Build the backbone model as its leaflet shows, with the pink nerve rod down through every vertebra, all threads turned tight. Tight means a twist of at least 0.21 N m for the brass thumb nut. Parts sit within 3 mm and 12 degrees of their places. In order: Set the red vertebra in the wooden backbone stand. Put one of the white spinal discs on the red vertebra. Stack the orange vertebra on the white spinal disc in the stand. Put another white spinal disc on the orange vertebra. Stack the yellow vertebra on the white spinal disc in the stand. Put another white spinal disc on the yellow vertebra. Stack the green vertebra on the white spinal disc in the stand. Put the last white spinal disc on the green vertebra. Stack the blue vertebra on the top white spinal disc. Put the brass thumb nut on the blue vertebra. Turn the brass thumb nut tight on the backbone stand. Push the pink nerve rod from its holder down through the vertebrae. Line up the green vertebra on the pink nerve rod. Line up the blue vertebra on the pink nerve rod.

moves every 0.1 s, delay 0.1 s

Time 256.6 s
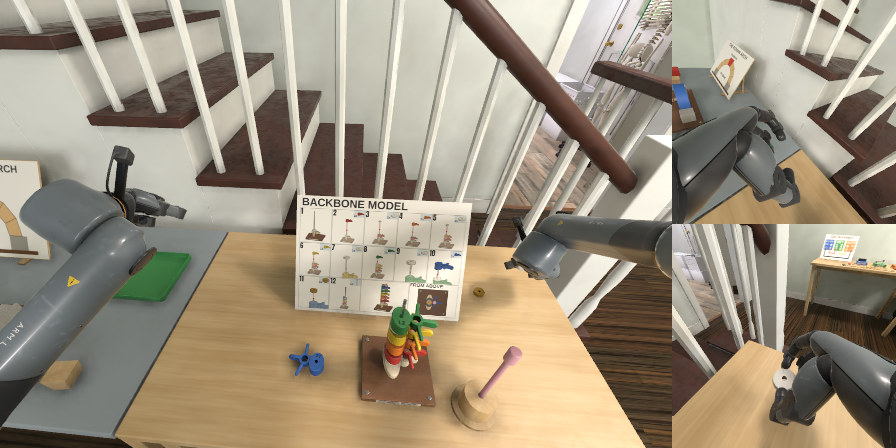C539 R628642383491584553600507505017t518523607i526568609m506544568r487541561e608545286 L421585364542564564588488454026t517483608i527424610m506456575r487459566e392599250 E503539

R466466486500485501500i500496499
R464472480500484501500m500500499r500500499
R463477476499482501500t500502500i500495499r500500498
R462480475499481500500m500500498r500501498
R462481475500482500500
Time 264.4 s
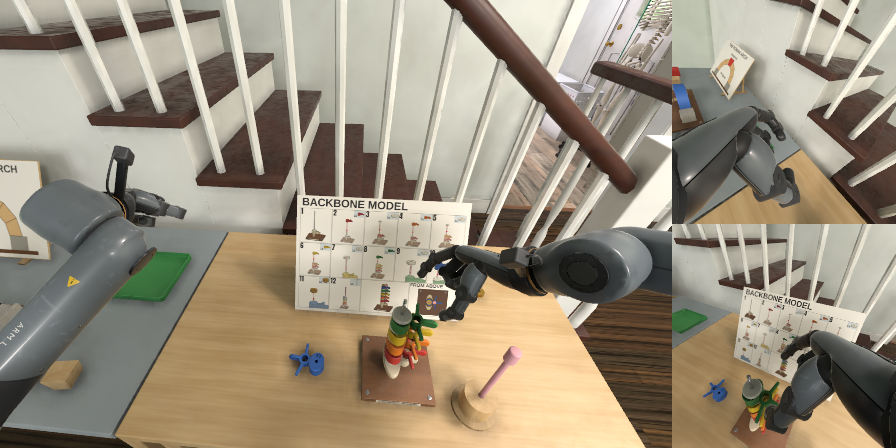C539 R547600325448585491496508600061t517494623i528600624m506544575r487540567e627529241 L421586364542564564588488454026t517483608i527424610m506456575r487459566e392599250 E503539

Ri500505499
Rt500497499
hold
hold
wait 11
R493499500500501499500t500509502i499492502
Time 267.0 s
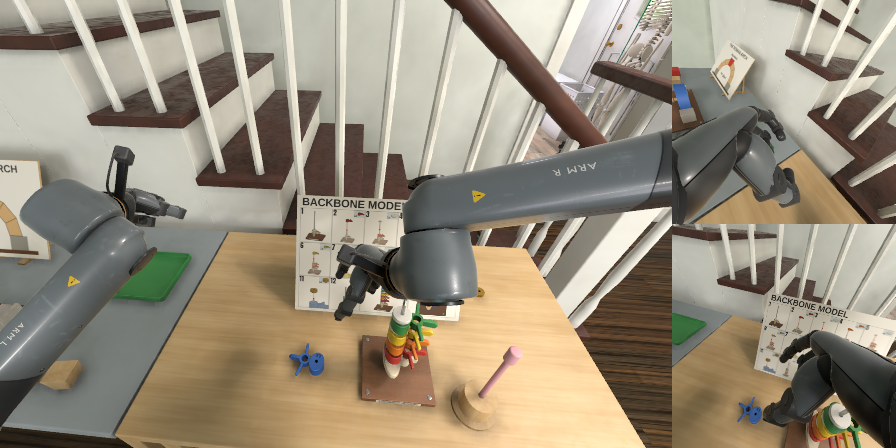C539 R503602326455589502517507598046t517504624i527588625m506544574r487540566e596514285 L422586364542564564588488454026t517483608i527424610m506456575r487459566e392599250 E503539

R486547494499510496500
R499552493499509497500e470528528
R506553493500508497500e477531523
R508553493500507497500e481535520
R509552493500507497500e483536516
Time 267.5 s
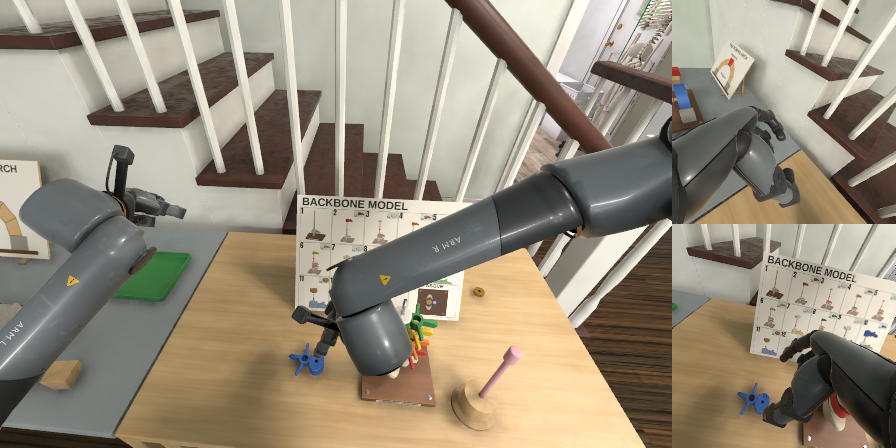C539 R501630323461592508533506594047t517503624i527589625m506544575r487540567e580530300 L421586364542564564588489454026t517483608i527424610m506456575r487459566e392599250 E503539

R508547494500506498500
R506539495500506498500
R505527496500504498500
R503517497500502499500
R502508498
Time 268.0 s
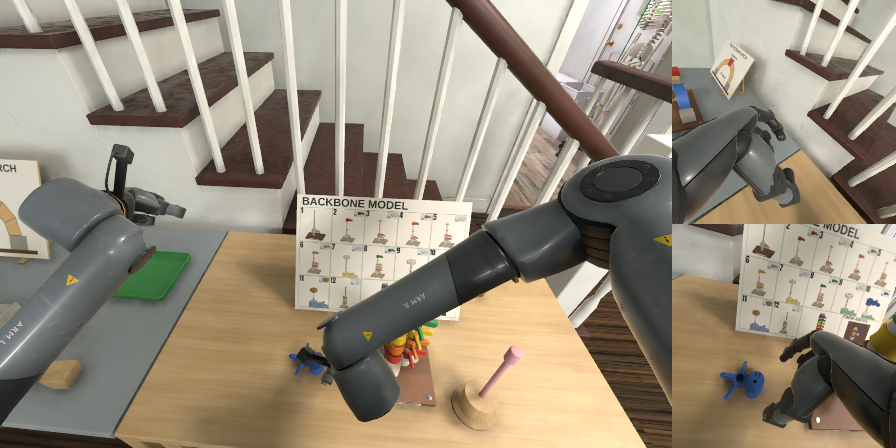C539 R504648321464593511541505591047t517503624i527589625m506544575r487540567e574544304 L421585364542564564588488454026t517483608i527424610m506456575r487459566e392599250 E503539

R501503499
hold
R500501500
hold
hold
hold
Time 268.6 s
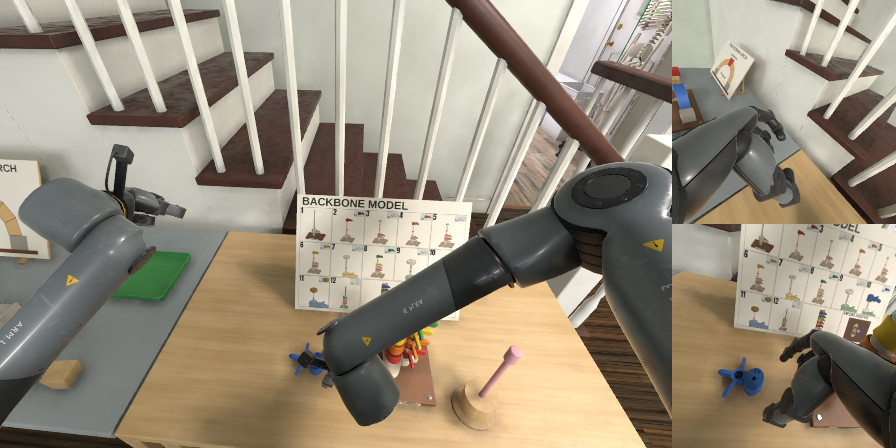C539 R504649321464593511541505591047t517503624i527589625m506544575r487540567e574545304 L421585364542564564588488454026t517483608i527424610m506456575r487459566e392599250 E503539

R494503502499501500500t500504500i500496500
R487507505
R483511508500501500500t500504500i500496500
R482512509500501500500t500504500i500495500
R487512505
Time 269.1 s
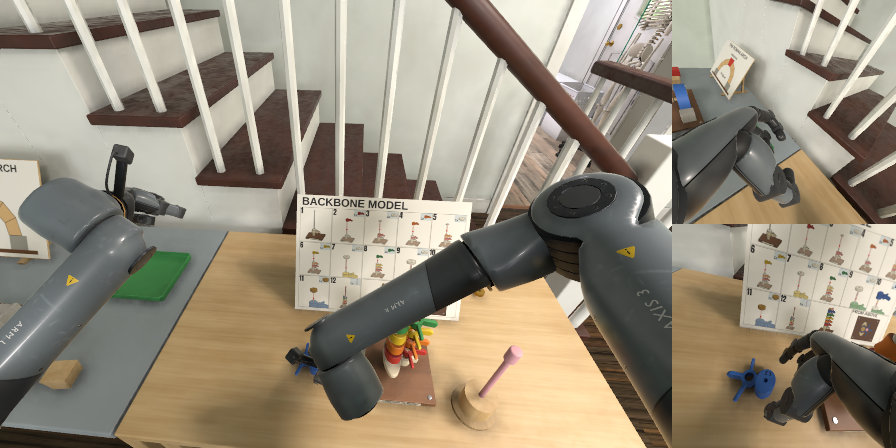C539 R498654324465593511543506590041t517507624i527585625m506544575r487540567e568550305 L422585364542564564588488454026t517483608i527424610m506456575r487459566e392599250 E503539

R493512502t500503500
R497511501500501500500t500503500
R498510500i500496500
R499506501500500500500t500499500i500499500
Rt500501500i500497500
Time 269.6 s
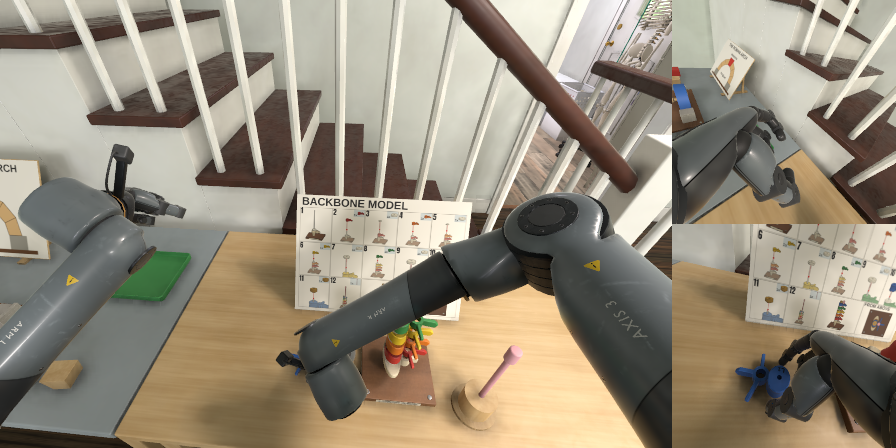C539 R495659325465593511544506590035t517511624i527580625m506544575r487540567e565555306 L421585364542564564588488454026t517483608i527424610m506456575r487459566e392599250 E503539

Ri500502500
Ri500497500
Rt500504500i500495500
Rt500504500
Rt500504500i500495500
Rt500504500i500494500
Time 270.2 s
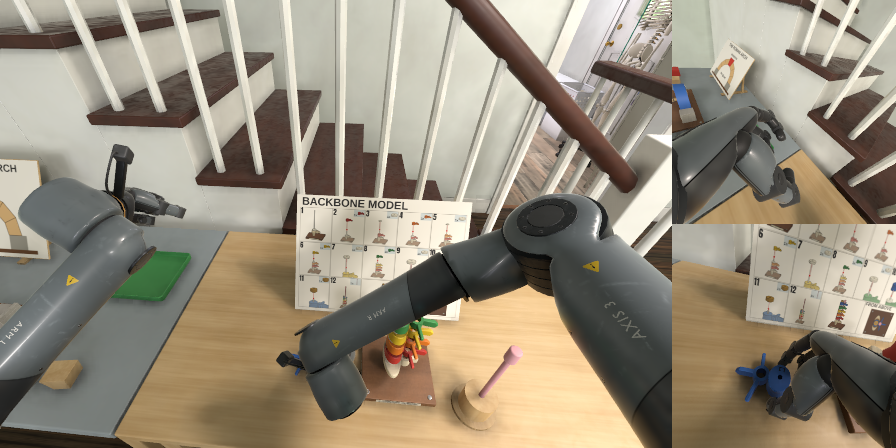C539 R495659325465593511544506590028t517514624i526575625m506544575r487540567e565555306 L421585364542564564588488454026t517483608i527424610m506456575r487459566e392599250 E503539

Rt500504500
Rt500504500i500494500
Rt500502500i500497500
Rt500508499i499491498m500500498r500500498
Rt501514498i499486496m500500497r500500497
Rt501516497i499484495
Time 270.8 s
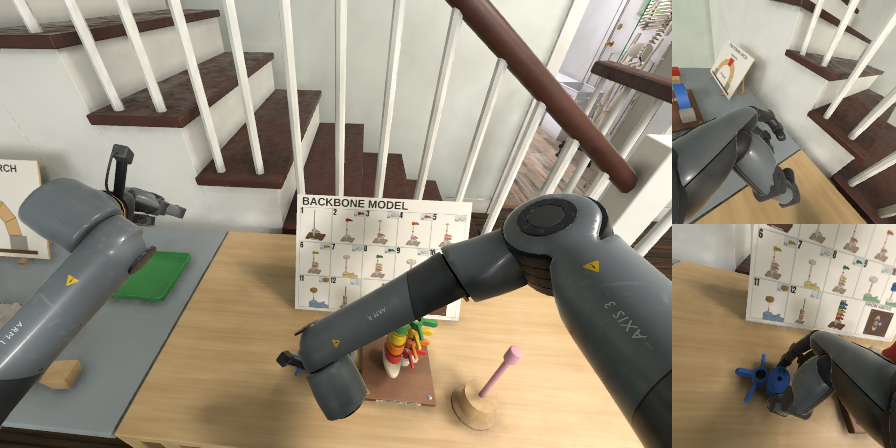C539 R495659325465593511544506590023t516517624i526570625m506544573r487540565e565555306 L421585364542564564588488454026t517483608i527424610m506456575r487459566e392599250 E503539

Rt502518497i499483495m500500497r500500497
Rm500500497r500500497
Rm500500497
Rm500500497r500500497
R500499499
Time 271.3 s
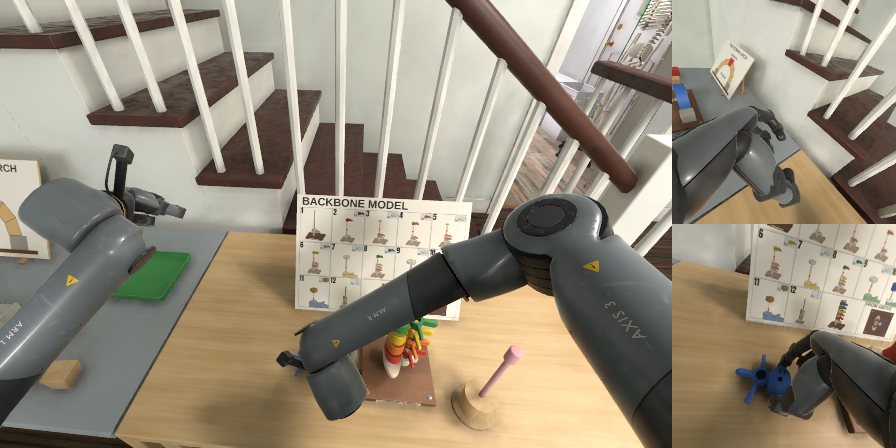C539 R495659325465593511544506590022t516518624i526569625m506544569r487540561e565555306 L421585364542564564588488454026t517483608i527424610m506456575r487459566e392599250 E503539

R500495500m500500497r500500497
R500489500
R501484500
R501479501t504517497m500500497r500501499
R501472500500502500500
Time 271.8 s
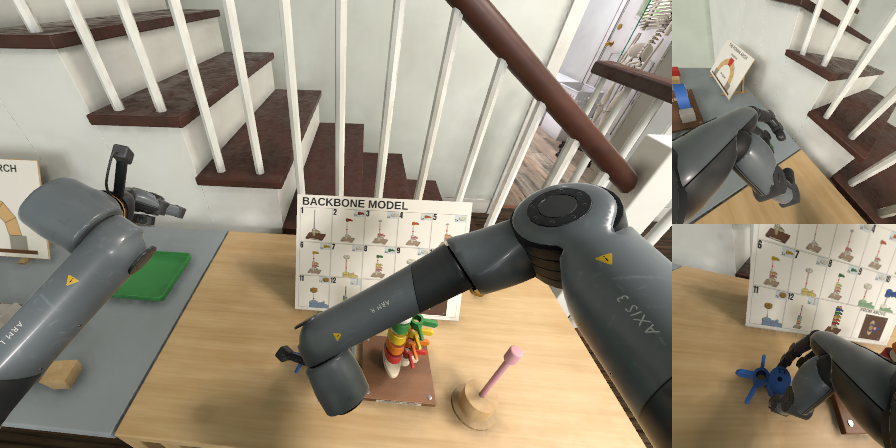C539 R496653325465593511544506590022t516518624i526569625m506544565r487541558e567550306 L421585364542564564588488454026t517483608i527424610m506456575r487459566e392599250 E503539

R504465501500504500500
R509458501500508500500m500501499r500501499
R512453500500512500500
R514451500500514499500
R515451500500516499500e510469491
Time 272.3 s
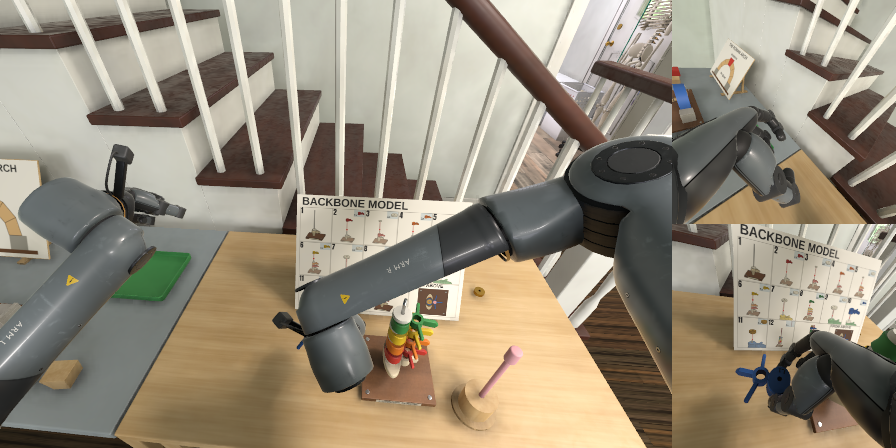C539 R501629325467593517559506581023t517518624i526569625m506545563r487542557e574535303 L421585364542564564588488454026t517483608i527424610m506456575r487459566e392599250 E503539

R515456500500517500500
R514462499500518500500
R513469498499519499500
R513475497499519499500
R512480497500519499500
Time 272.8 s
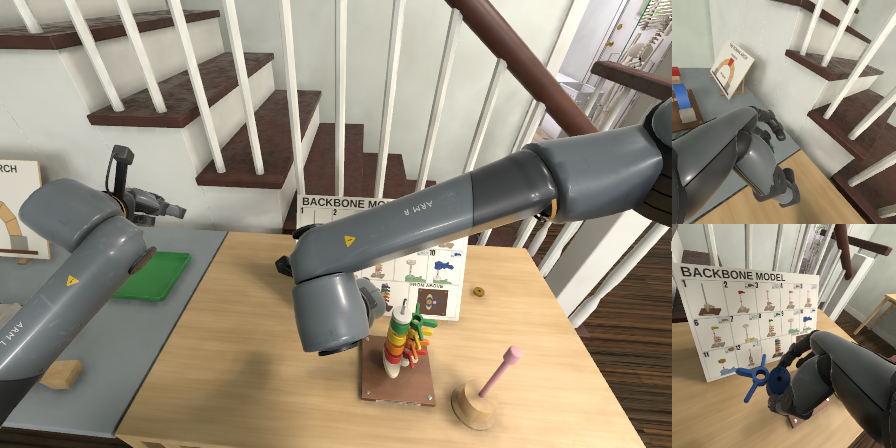C539 R509609324475593527582506556023t517518624i526569625m506545563r487542557e577525299 L421585364542564564588488454026t517483608i527424610m506456575r487459566e392599250 E503539

R511484497500519499500
R510487496500519499500
R509489496500518500500
R509492497500518500500
R509493496500519499500
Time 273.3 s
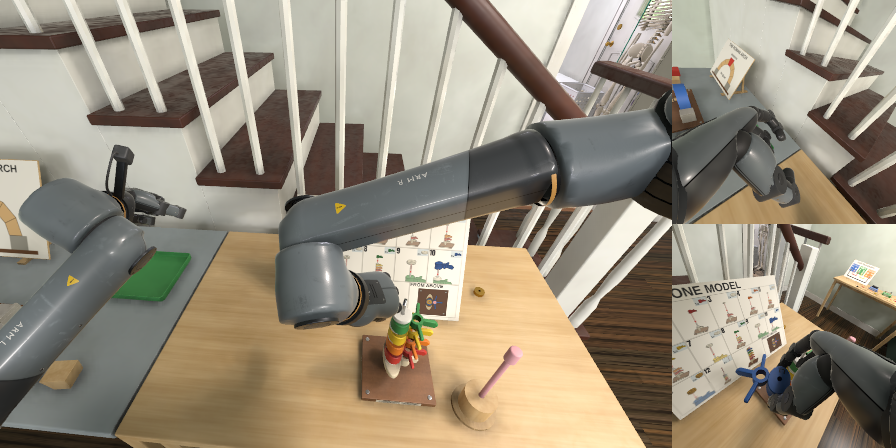C539 R515602322486593534597506524023t517518624i526569625m506545563r487542557e576524299 L421585364542564564588488454026t517483608i527424610m506456575r487459566e392599250 E503539

R508494496500519499500e490491499
R508495496500518500500e490486497
R508495496500518500500e491486496
R509495496500519499500e492490497
R509495496500519499500e494493498
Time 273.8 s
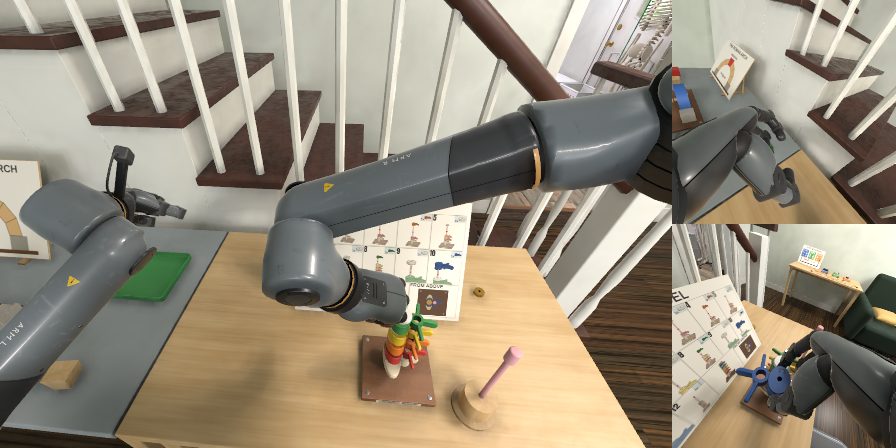C539 R520599319500593537599505488023t517518624i526569625m506545563r487542557e571519298 L421586364542564564588488454026t517483608i527424610m506456575r487459566e392599250 E503539

R508495496500518500500e494490496
R508495496500518500500e497493497
R508494496500519500500e500498499
R509494496499519499500e499493497
R509495497499518499500e498491495
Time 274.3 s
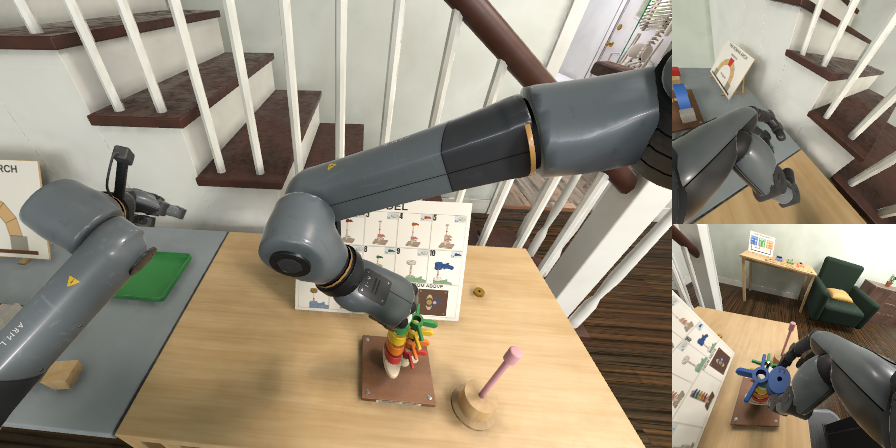C539 R525596317513593535589505454023t517518624i526569625m506545563r487542557e570515296 L421586364542564564588488454026t517483608i527424610m506456575r487459566e392599250 E503539

R508495497500518500500
R509494496500518500500
R510494496500518500500
R510495497500518500500
R508496497500515499500
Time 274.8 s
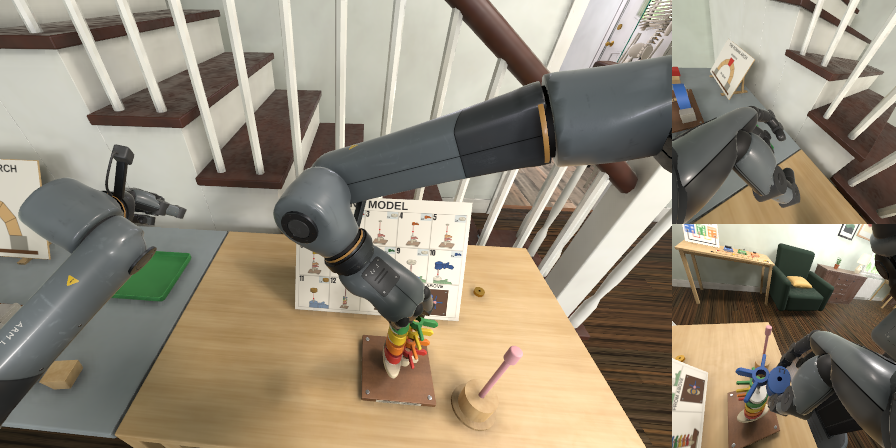C539 R530593315524593528567505426023t517518624i526569625m506545563r487542557e573514295 L421585364542564564588488454026t517483608i527424610m506456575r487459566e392599250 E503539

R506497497500511499500
R503498498500507500500
R502498500500503500500
R501499500500501500500
hold
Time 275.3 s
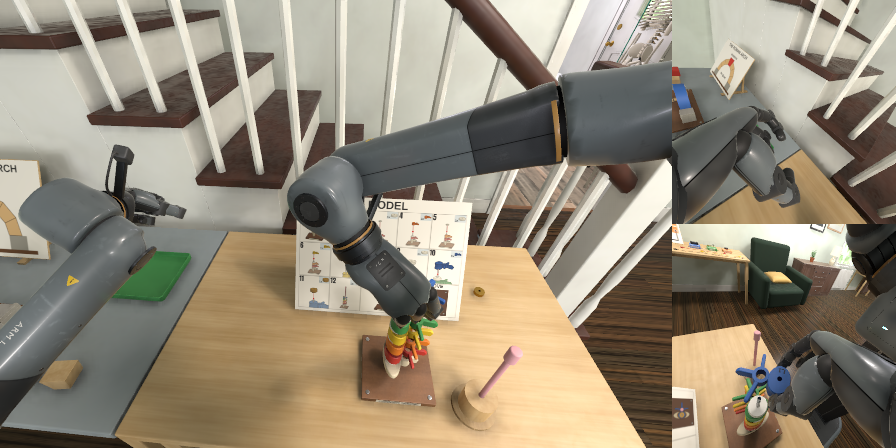C539 R532592314528593525558505419023t517518624i526569625m506545563r487542557e575515295 L421585364542564564588488454026t517483608i527424610m506456575r487459566e392599250 E503539

hold
R500501506501500500500
R501502512502500501500
R502503515
R502504515502500501500
R501505509
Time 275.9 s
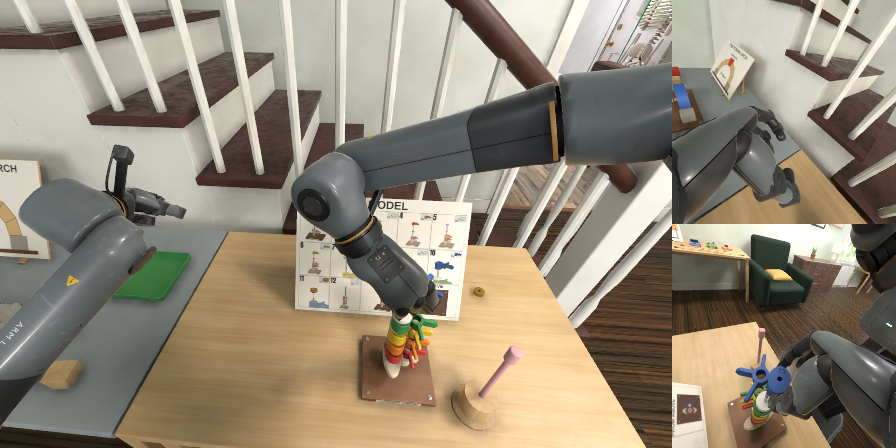C539 R533593319527592527558507419023t517518624i526569625m506545563r487542557e575516295 L421585364542564564588488454026t517483608i527424610m506456575r487459566e392599250 E503539

R500505503
R500506500
R500506500
R501505500
R501504500
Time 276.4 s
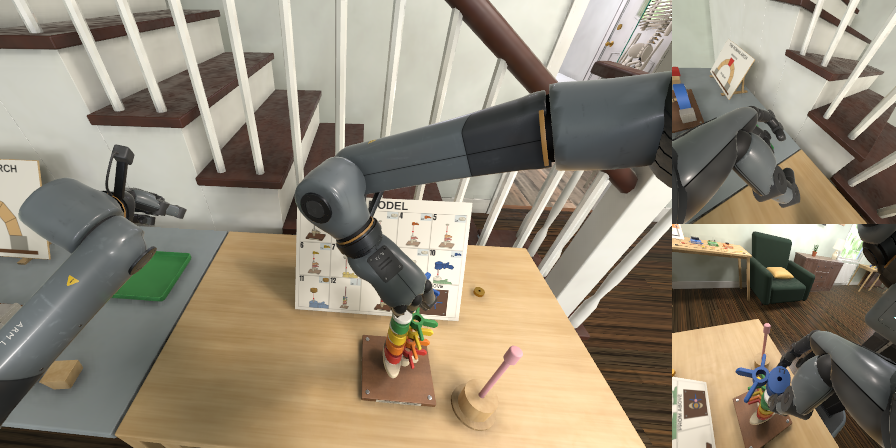C539 R533596321526592528558508419023t517518624i526569625m506545563r487542557e574518296 L421585364542564564588488454026t517483608i527424610m506456575r487459566e392599250 E503539

R500503499
hold
R500500500
hold
hold
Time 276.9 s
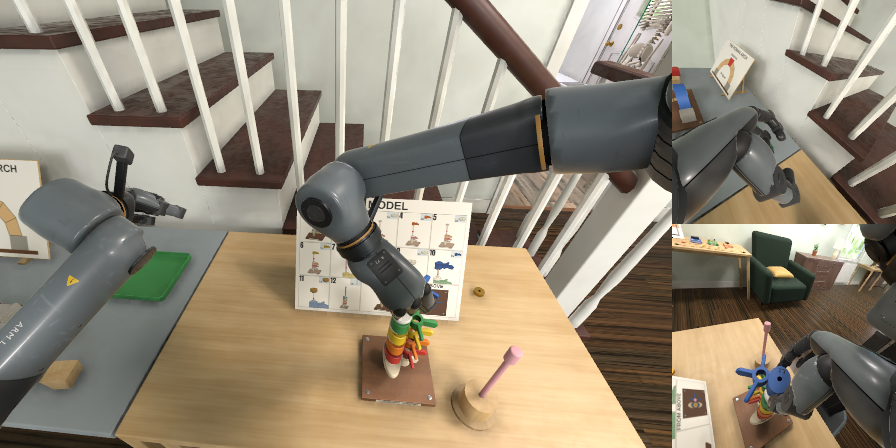C539 R533597321526592528558508419023t517518624i526569625m506545563r487542557e574518297 L421585364542564564588488454026t517483608i527424610m506456575r487459566e392599250 E503539

R500501500500504500500
R499502500500508500500
R499503501500512500500
R499504502500516500500t504518497r500501500e498505503
R499505502500517500500e499505503
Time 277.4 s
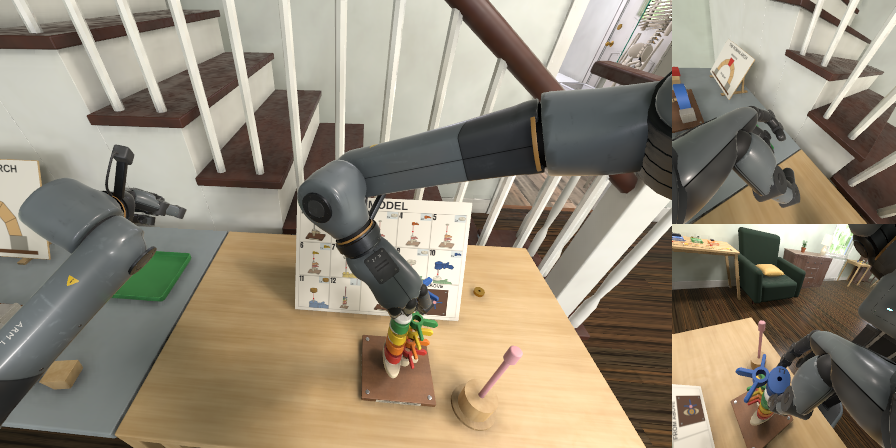C539 R533598321530592524545508411023t517518624i526569625m506545563r487542557e574520298 L421585364542564564588488454026t517483608i527424610m506456575r487459566e392599250 E503539

R499505502500517500500
R500504502500518500500
R500504502500518500500
R500505502500518500500
R500505502500518500500
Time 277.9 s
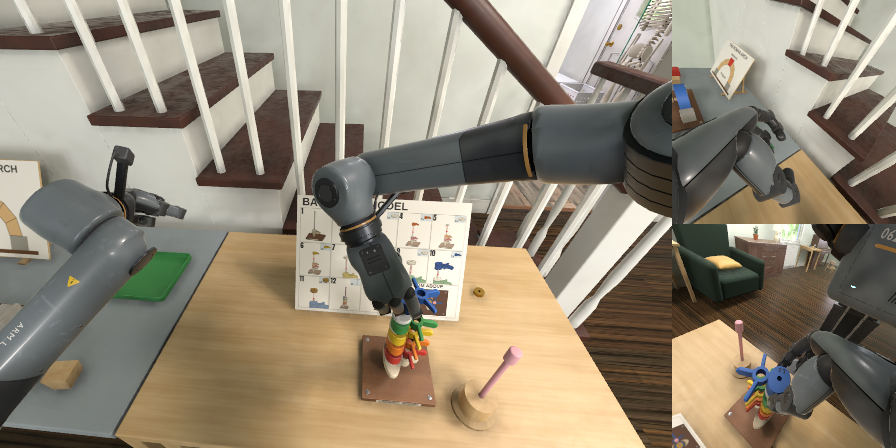C539 R532601322536592512513508401023t517518624i526569625m506545563r486543557e575525299 L421586364542564564588488454026t517483608i527424610m506456575r487459566e392599250 E503539

R500505502500518500500
R500505502500517500500
R500504502500514500500
R501505502500511500500
R501506501500506500500
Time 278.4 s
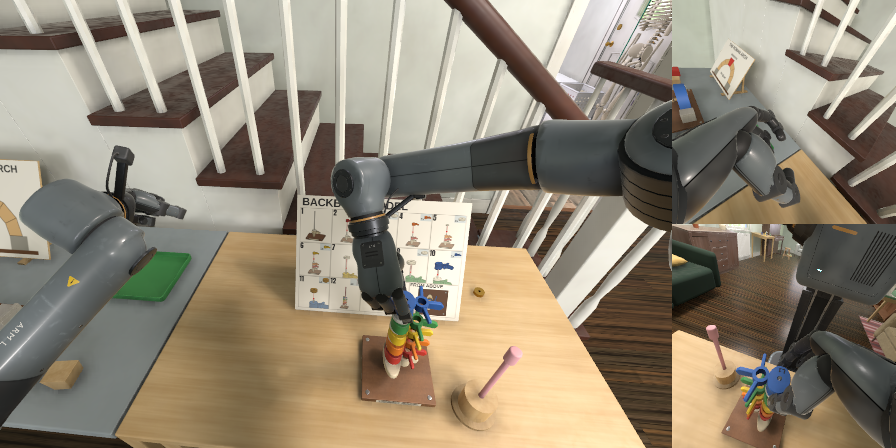C539 R532604322539592500482507402023t517518624i526569625m506545563r486543557e578529300 L421586364542564564588488454026t517483608i527424610m506456575r487459566e392599250 E503539

R501507500t502513498i499488497
Rt501504499i500496499
Rt500499500i500501500
Rt500498500i500501500
Rt500498500i500501500
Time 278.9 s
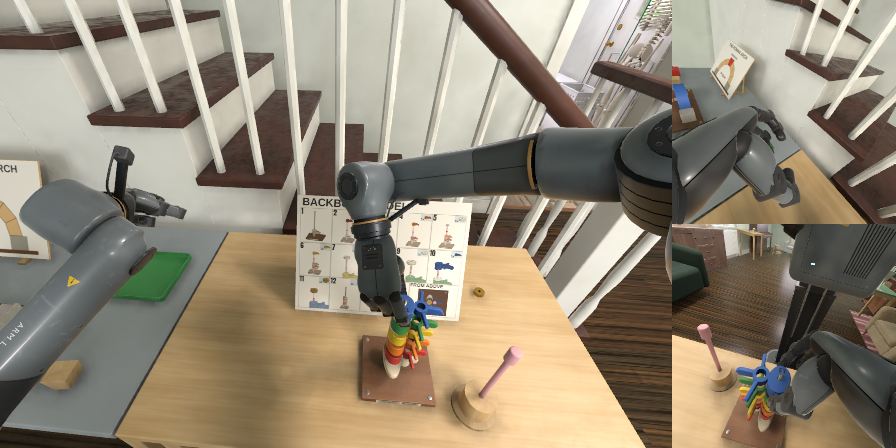C539 R532606322539592499479507403025t517517624i526571625m506545563r486543557e578530300 L422586364542564564588488454026t517483608i527424610m506456575r487459566e392599250 E503539

R500500500t500498500i500502500
Rt501495500i501507500m500500502r500499501
Rt500493500i501510500m500499506r500499505
Rt500495500m500500506r500497507
Rt499498500m500500506r500498507
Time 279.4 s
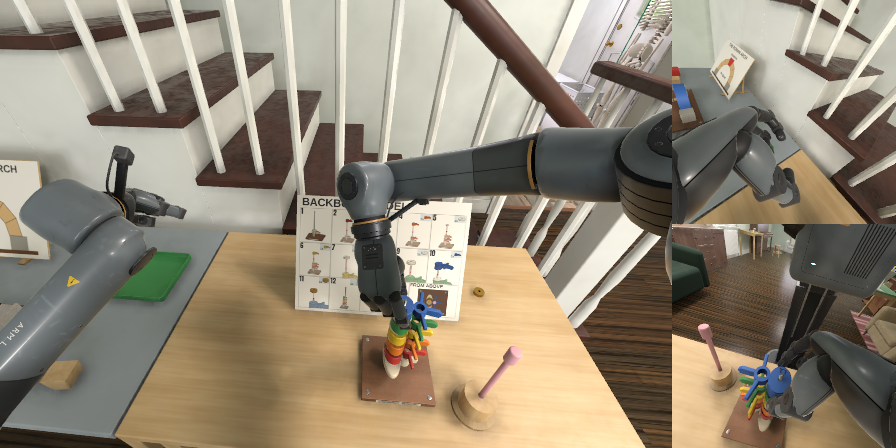C539 R532606322539592499479508402034t517511624i526579625m506544567r487542559e578530300 L421586364542564564588488454026t517483608i527424610m506456575r487459566e392599250 E503539

Rm500500506r500499505
Rr500500503
Rm500499504r500500502
hold
hold
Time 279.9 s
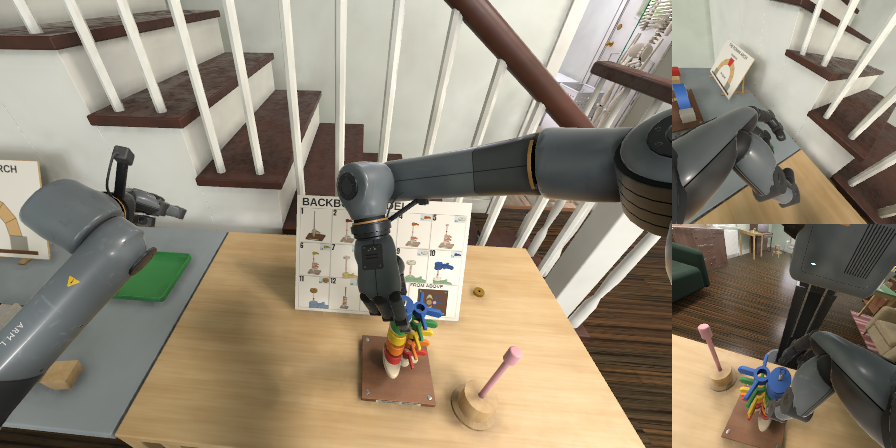C539 R532606322539592499479508402036t517510624i527582625m506544574r487540566e578530300 L421586364542564564588488454026t517483608i527424610m506456575r487459566e392599250 E503539

R497495500
R492490501
R487486501499501500500
R482483501
R479481502
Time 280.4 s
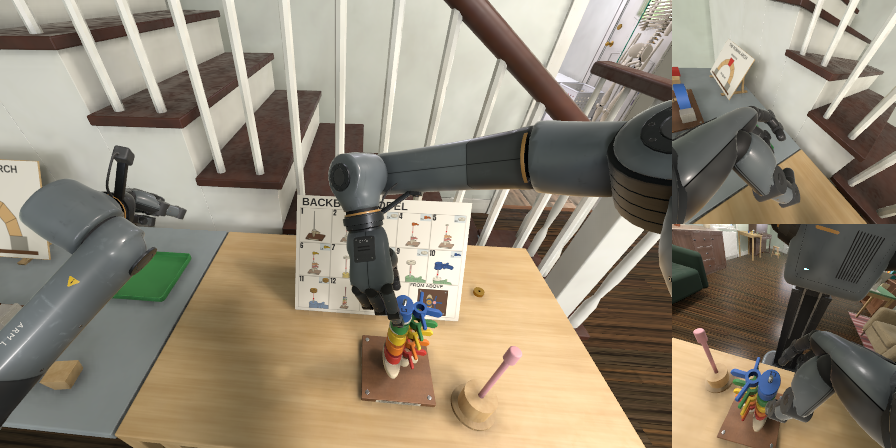C539 R526600323539592498478507403036t517510624i527582625m506543575r487540566e574528301 L421586364542564564588488454026t517483608i527424610m506456575r487459566e392599250 E503539

R478481502e482493501
R482486501
R488491501
R494496500
R499499500
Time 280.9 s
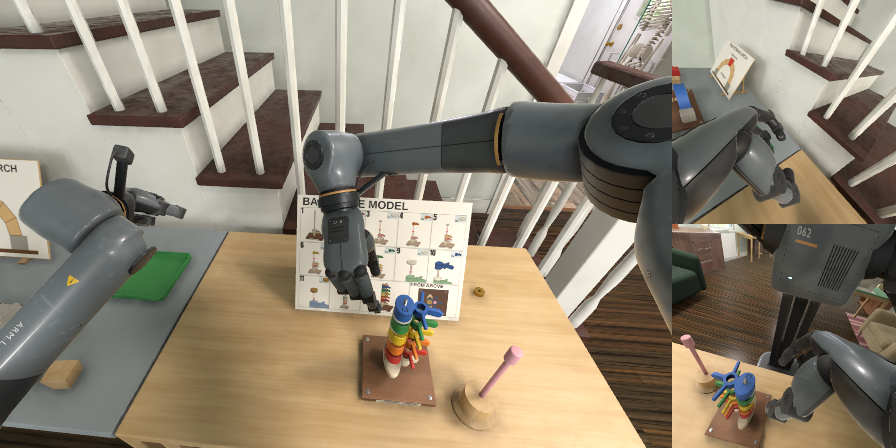C539 R518593323539592498478507403036t517510624i527582625m506543575r487540566e568526301 L422585364542564564588488454026t517483608i527424610m506456575r487459566e392599250 E503539

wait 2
Ri500501500
Rt500498500i500504500
Rt500491501i501511501
Rt500483500i501517501
Rt501481498i502516499
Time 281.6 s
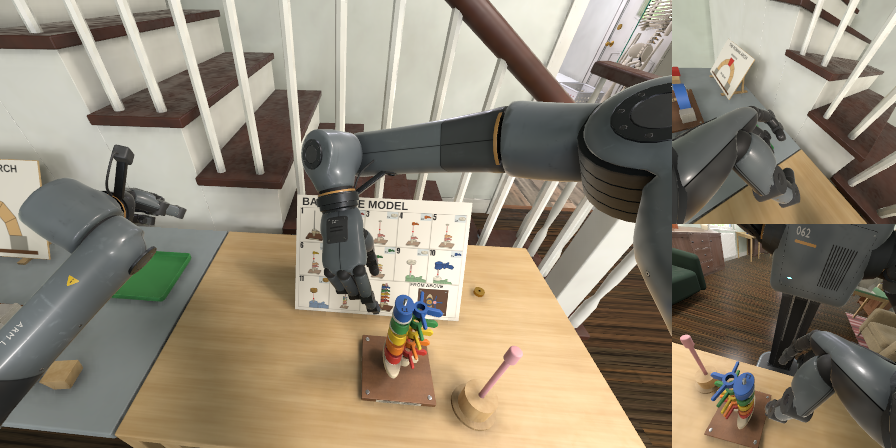C539 R518593323539592498478507403045t516505624i527589626m506543575r487540566e568526301 L421585364542564564588488454026t517483608i527424610m506456575r487459566e392599250 E503539

Rt500486498i501513498
Rt501492498
Rt500496499
hold
hold
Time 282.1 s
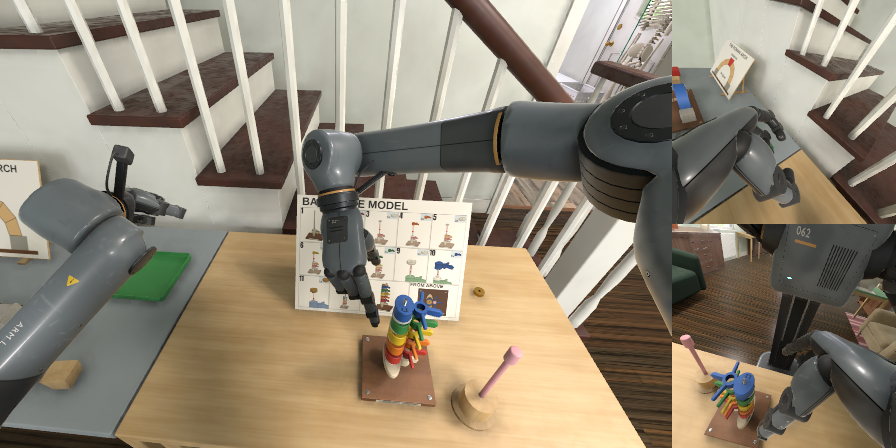C539 R518593323539592498478507403071t517487622i529605624m506543575r487540566e568526301 L421585364542564564588488454026t517483608i527424610m506456575r487459566e392599250 E503539

R506501503499496501500t500503501i499493501
R513503506499492501500t500508502i499487501
R520506509499488501500t500511502i499485500
R526507511498484502500t500510501i499487495
R528508512498482502500t500510498i499487487
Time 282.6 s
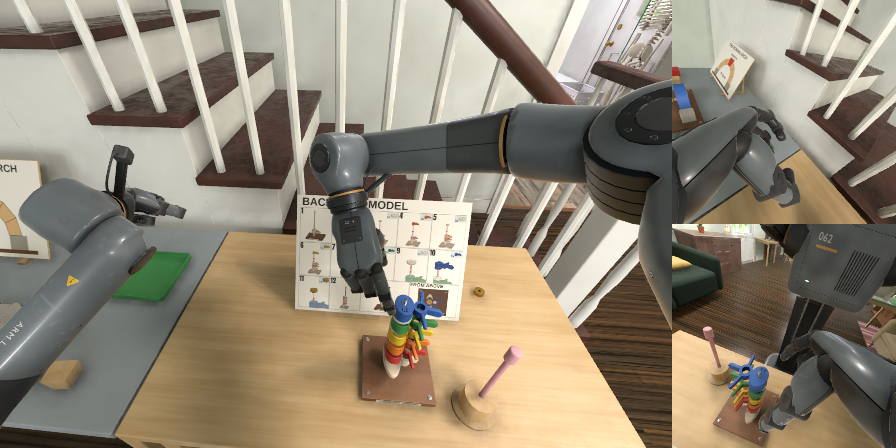C539 R527595327536593502496504400052t517497624i527589624m506543575r487540566e570527301 L421585364542564564588488454026t517483608i527424610m506456575r487459566e392599250 E503539

R527508512499482502500t500510493i499488485
R527507512499482502500t500511488i499490489
R526507512498481501500t500512486i500497496
R526507512498482501500t500511489i500497499
R526507512499482502500t500501502i500496499
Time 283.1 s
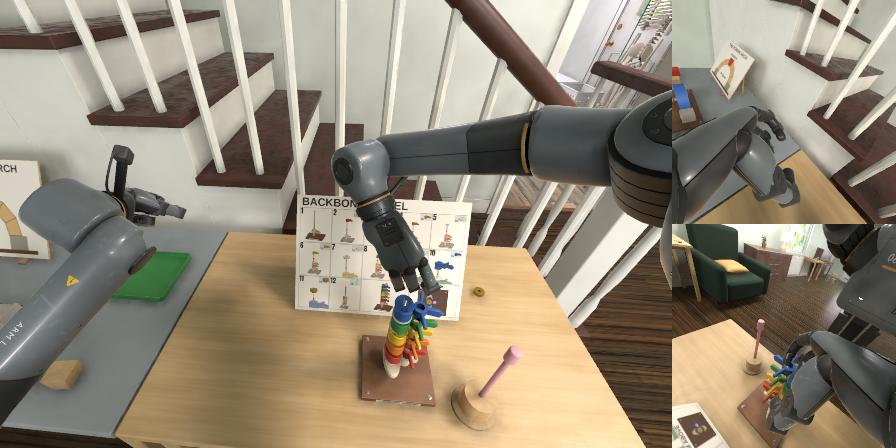C539 R541600334530595511530501405028t517515610i527575609m506543575r487540566e575527300 L421585364542564564588488454026t517483608i527424610m506456575r487459566e392599250 E503539

R526507512499482502500t500498501i500498500
R526507511498482501500t500501498i500502500
R526506511498482501500t500506495i500500499m500500499r500500499e509494495
R525507512499482502500t500500498i500501500m500501500r500500501
R525506512499482502500t500502499i500499500
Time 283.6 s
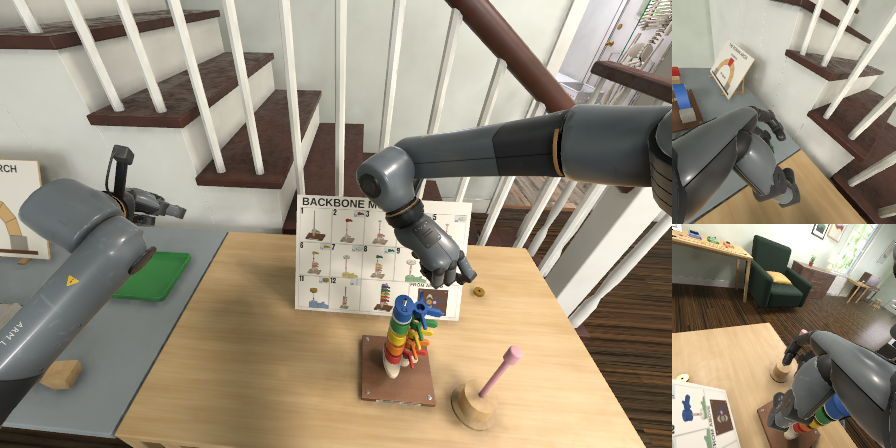C539 R555604341522596517561500421024t517518608i526574608m506544574r487540566e582524297 L421585364542564564588488454026t517483608i527424610m506456575r487459566e392599250 E503539

R526507511498482502500t500503499i500497500r500501500
R526507512498482502500t500502499i500500501r500501500
R526508512499482502500r500500499
R525508512499482501500i500502500m500499500r500499500
R524508511498482501500
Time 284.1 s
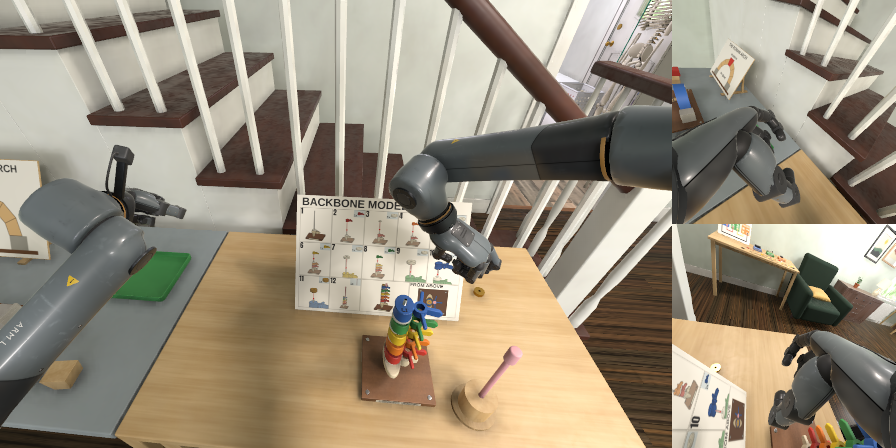C539 R569608348512597520585500447024t517519607i526574609m506544575r487540566e590523293 L421585364542564564588488454026t517483608i527424610m506456575r487459566e392599250 E503539

R523509511498483501500
R522511511498483501500
R521512511498482501500
R520512511499482500500
R518512511499482500500
